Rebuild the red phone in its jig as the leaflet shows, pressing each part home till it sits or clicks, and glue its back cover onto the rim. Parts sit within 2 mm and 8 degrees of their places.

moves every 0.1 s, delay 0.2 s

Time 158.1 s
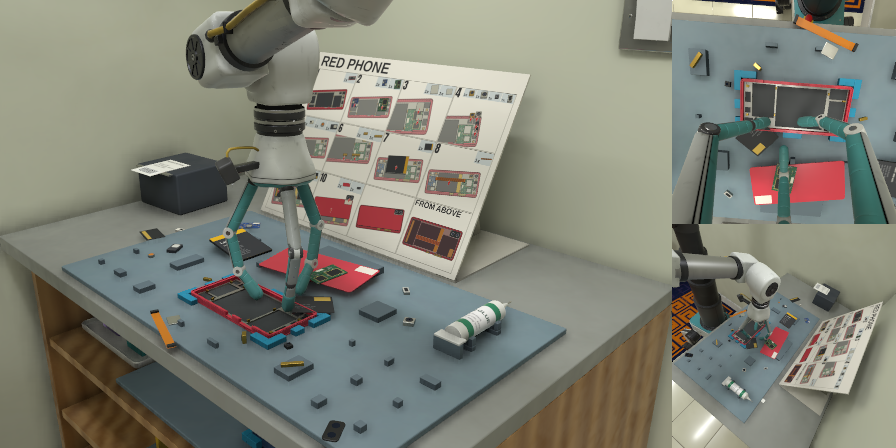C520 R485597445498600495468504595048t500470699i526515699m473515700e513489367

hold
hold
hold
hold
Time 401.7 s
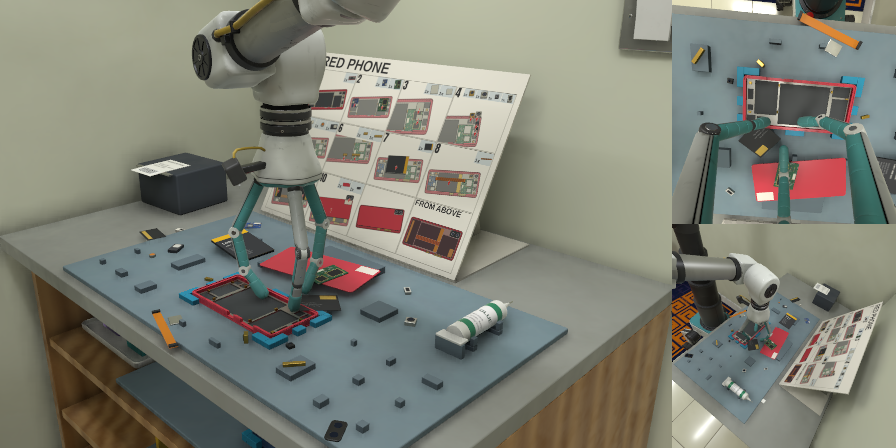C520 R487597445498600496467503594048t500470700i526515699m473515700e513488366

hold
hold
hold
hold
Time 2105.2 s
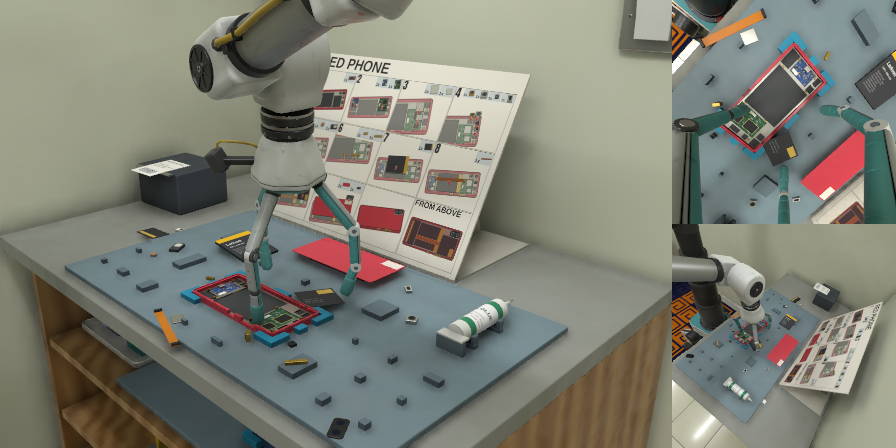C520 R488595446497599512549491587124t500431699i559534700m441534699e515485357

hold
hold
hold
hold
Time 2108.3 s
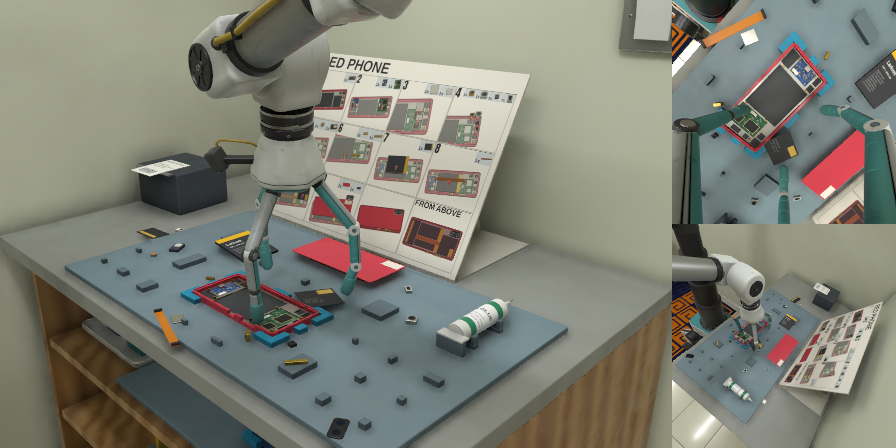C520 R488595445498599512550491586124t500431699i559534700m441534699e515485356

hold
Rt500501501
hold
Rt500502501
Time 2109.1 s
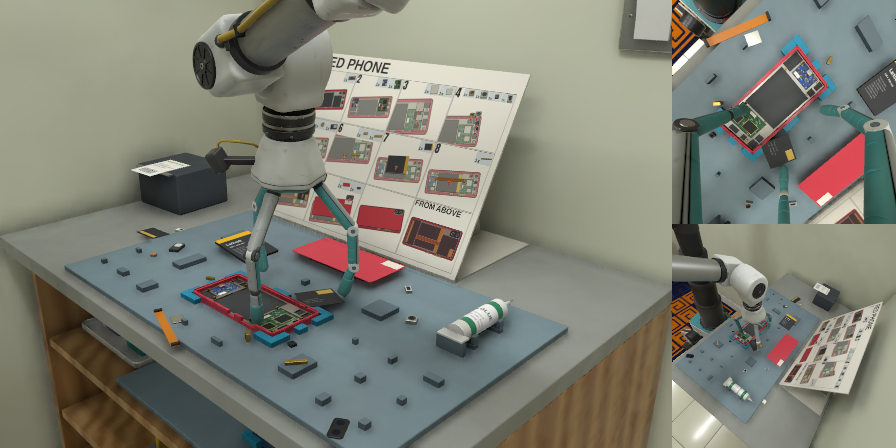C520 R487596446496599510546493589124t500431699i559534700m441534699e515484359

hold
hold
Rt500502501
hold
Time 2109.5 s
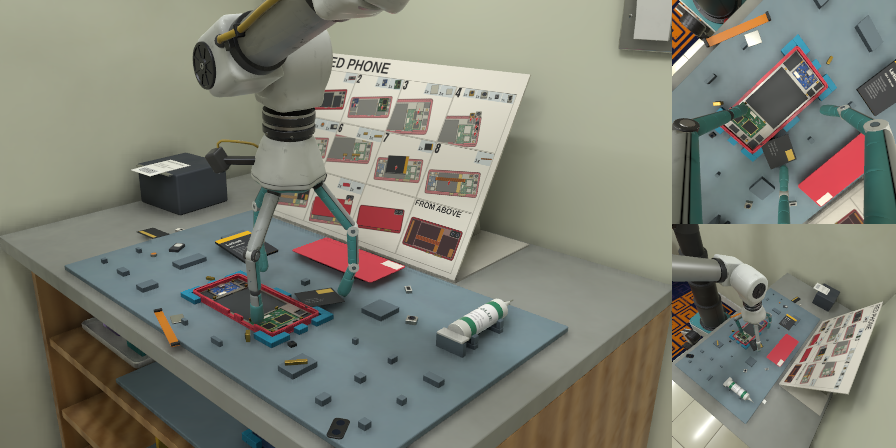C520 R487596446496599510546493589124t500431699i559534700m441534699e515484359

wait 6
Rt500503501
hold
hold
R499504499
R500499498502503498500
R501494497503505498500
R501494497503505498500t500502500
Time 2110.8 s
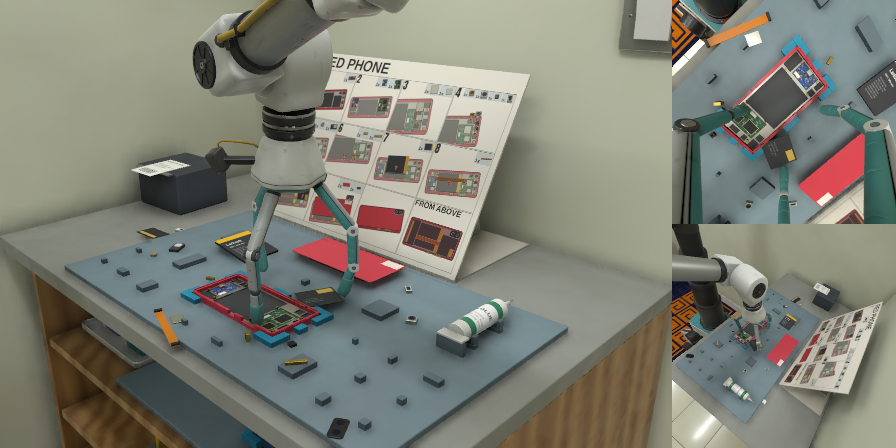C520 R487596446496599510546493589124t500432700i559534700m441534699e515484359

R500495498t500499499
R499498499501502499500t500498499
R499500500
R499505500t500499500
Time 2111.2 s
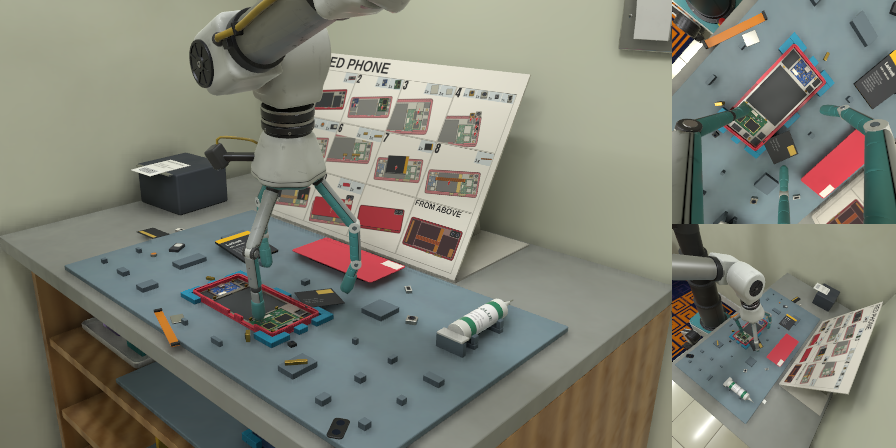C520 R488594445498599512550491586123t500434700i559534700m441534699e515484356

R498509500499499501500
R497510501499497501500
R496507502499494500500
hold
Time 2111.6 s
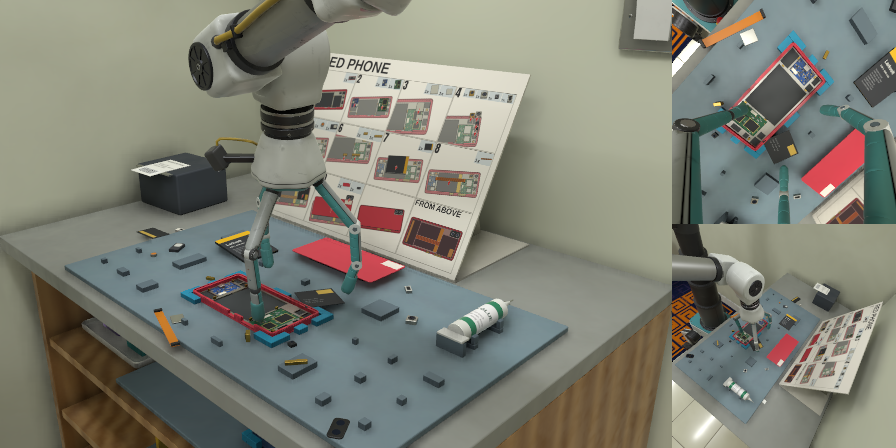C520 R488595445498599512550491586124t500432700i559534700m441534699e515484356

R497505500
hold
hold
hold
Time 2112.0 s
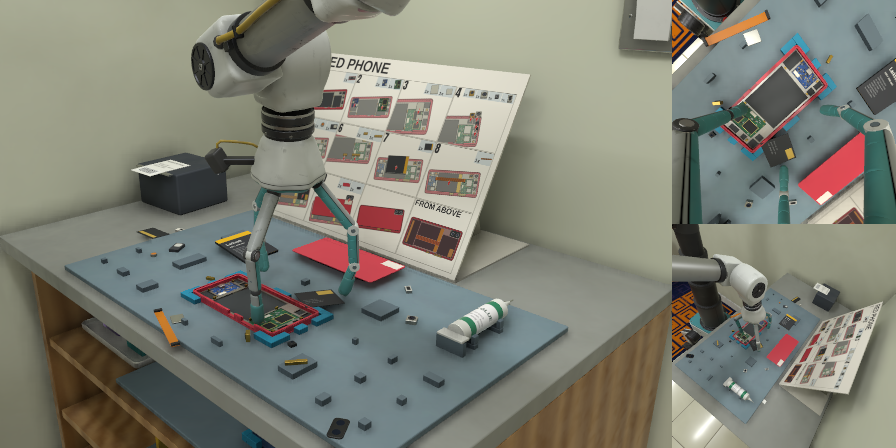C520 R488596446497599510546493589124t500431699i559534700m441534699e515484359

hold
Rt500501501
hold
hold
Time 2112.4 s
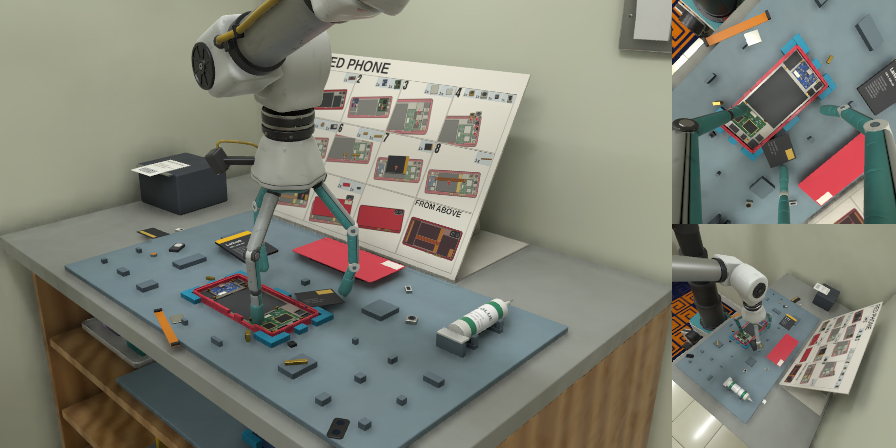C520 R488596446496599510546493589124t500431699i559534700m441534699e515484359

hold
hold
hold
hold
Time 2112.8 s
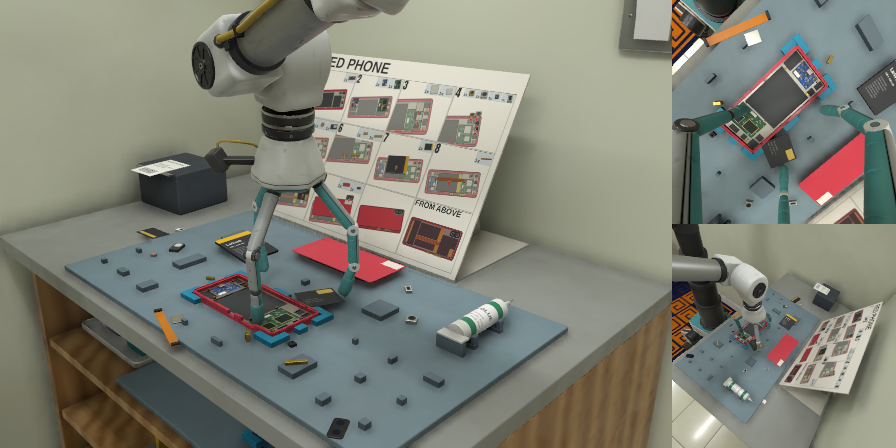C520 R488596446496599510546493589124t500431700i559534700m441534699e515484359

hold
hold
hold
hold
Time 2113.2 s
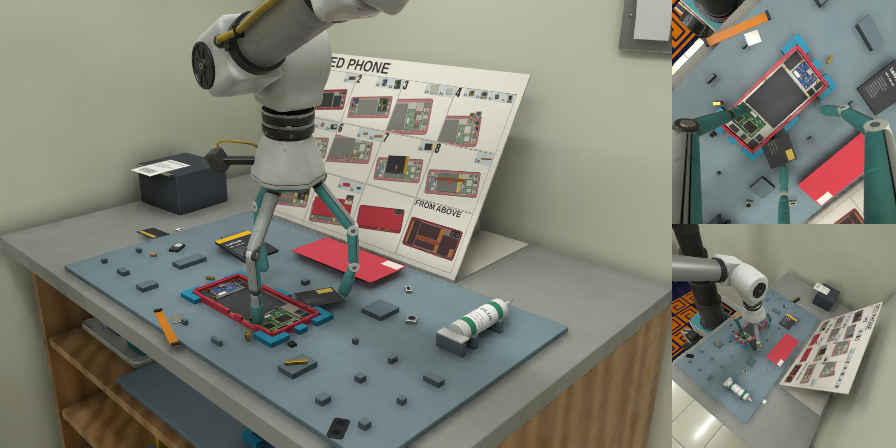C520 R488596446496599510546493589124t500431700i559534700m441534699e515484359

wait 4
R498504499
R500499498503503499500
R501494497503505498500
R501493497503505498500t500501500
hold
hold
R498501500t500499500
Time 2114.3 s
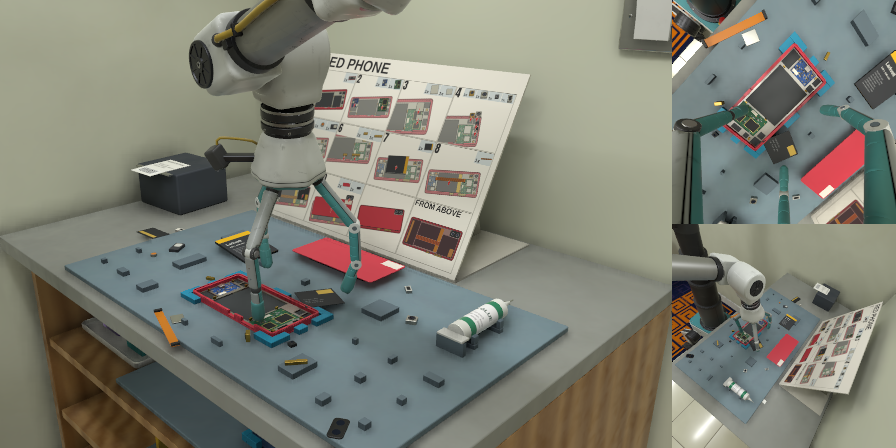C520 R488594445498599512550491586123t500432700i559534700m441534699e515484357

R498505500500500501500
R498509500
R497510501499497501500
R496507501499495500500
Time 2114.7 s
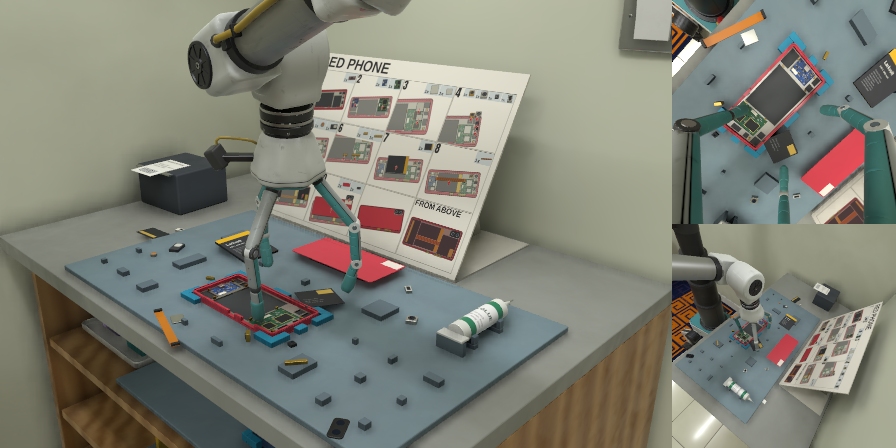C520 R488595445498599512550490586124t500432700i559534700m441534699e515484356

R496506501500495500500
hold
hold
hold
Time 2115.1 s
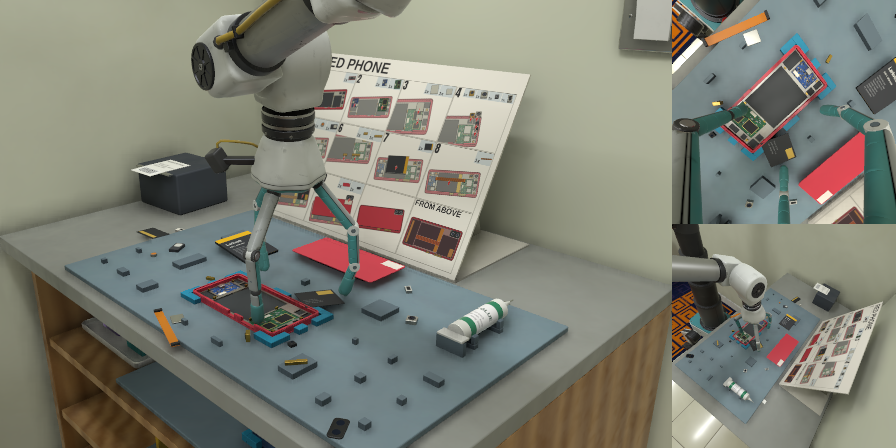C520 R488596446496599510546492588124t500431699i559534700m441534699e515485358

hold
hold
hold
hold
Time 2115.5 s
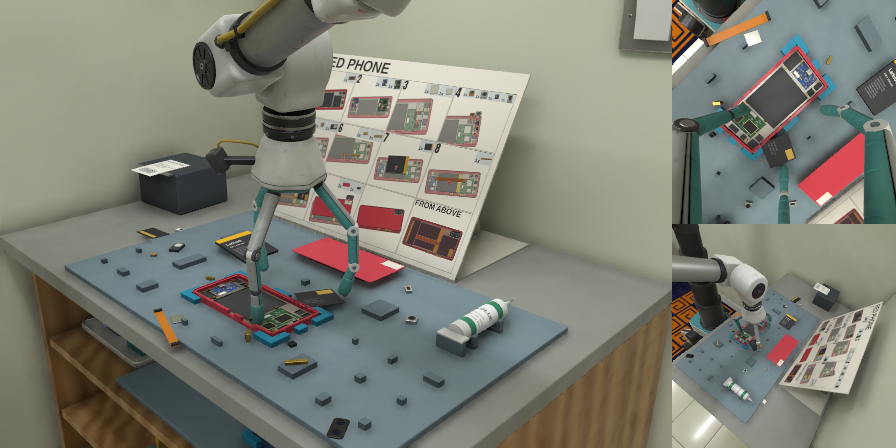C520 R487596446496599510546493589124t500432699i559534700m441534699e515485358

hold
hold
hold
hold
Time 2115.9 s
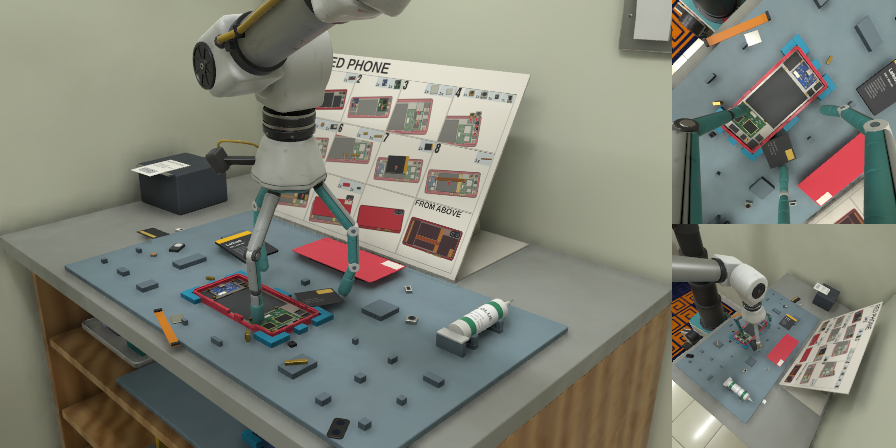C520 R487596446496599510546493589124t500432699i559534700m441534699e515485358

hold
hold
hold
hold
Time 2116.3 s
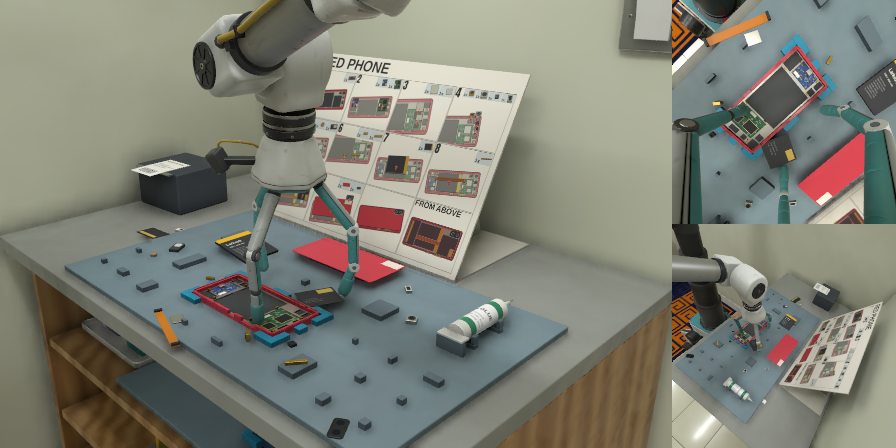C520 R487596446496599510546493589124t500432699i559534700m441534699e515485358

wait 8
R500499498502503498500
R501494497502506498500
R501493497
hold
hold
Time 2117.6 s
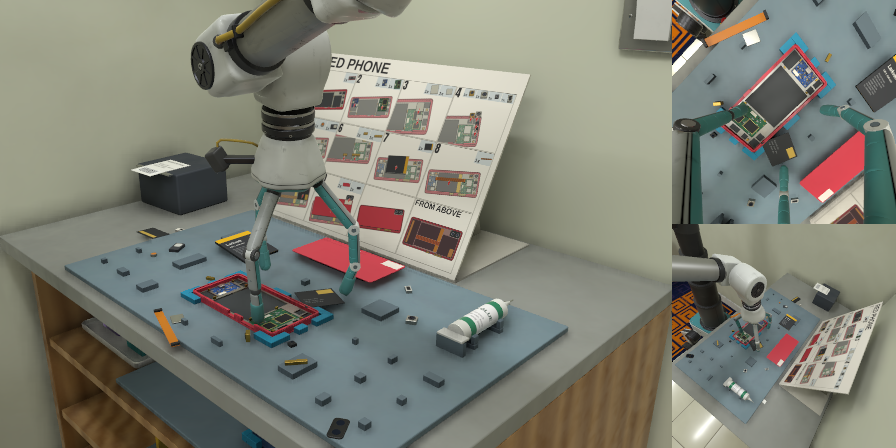C520 R488595445497599511549492587124t500432700i559534700m441534699e515485357

R498501500
R498505500
R498509500
R497510500499497500500
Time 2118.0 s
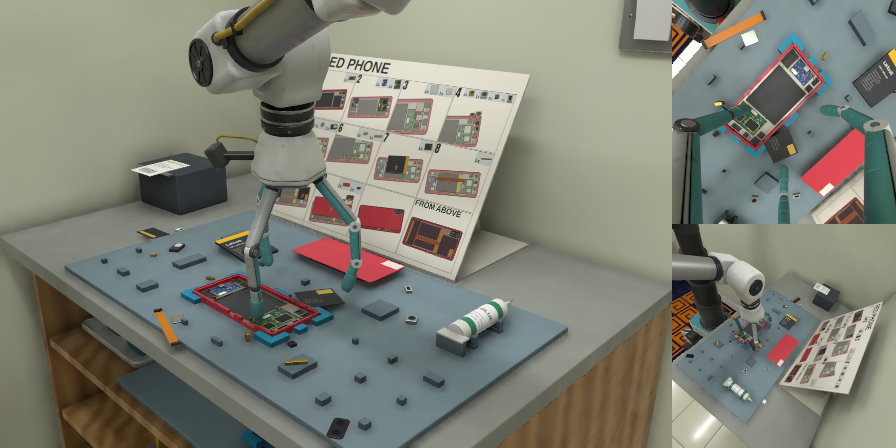C520 R488594445498599512550491586124t500432700i559534700m441534699e515484356

R496508501499494500500e500499509
R496506501
R497505500501497500500
R498505499
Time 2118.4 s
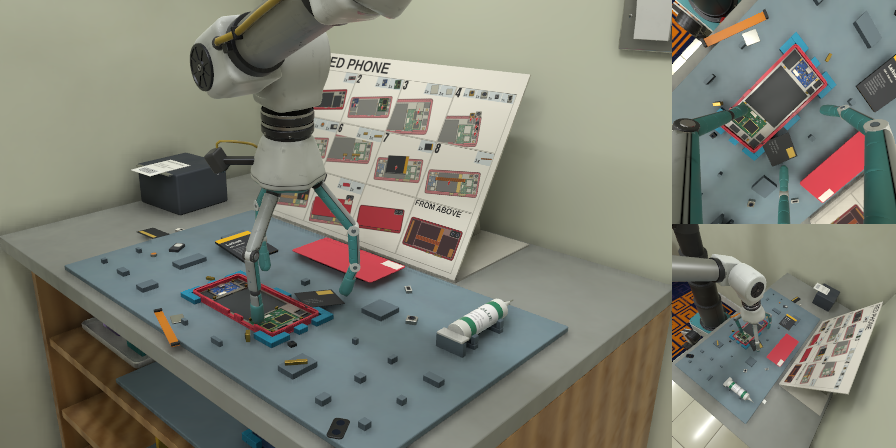C520 R488596446497599511547492588124t500432699i559534700m441534699e515485358

hold
hold
hold
hold
